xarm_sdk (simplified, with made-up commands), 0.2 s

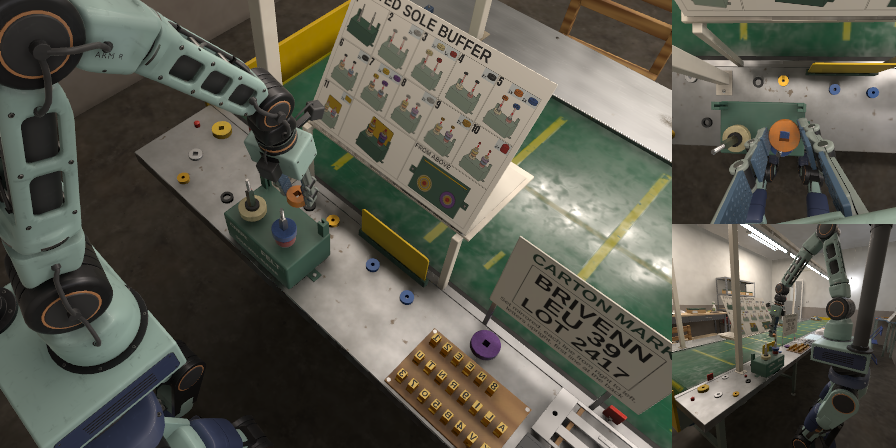R 435 2 233, 21 6 -98, 29 -96 0, 40. Base. Camera 36 -508 1060, 40 41 -82, 72 -70 0
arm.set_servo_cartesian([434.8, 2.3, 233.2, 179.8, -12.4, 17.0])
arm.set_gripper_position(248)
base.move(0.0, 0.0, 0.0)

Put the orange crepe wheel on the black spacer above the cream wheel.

arm.set_servo_cartesian([419.3, 53.8, 238.2, 180.2, -12.2, 18.9])
arm.set_gripper_position(181)
base.move(-0.1, 0.1, 0.0)
